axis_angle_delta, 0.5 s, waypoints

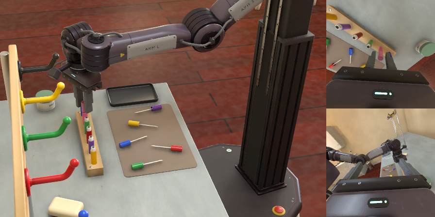R 510 -146 1136, 6 100 -7, 92 -8 -39, 110. L 611 112 869, -2 -1 -100, 36 -93 0, 28. Camera 923 1292 1724, -34 -74 -58, -91 40 3

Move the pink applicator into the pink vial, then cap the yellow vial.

right position: 0.0 0.0 0.0; rotation: -0.80 -0.48 -0.36 0.1
left position: -0.1 0.0 0.1; rotation: 0.02 -0.02 1.00 54.3
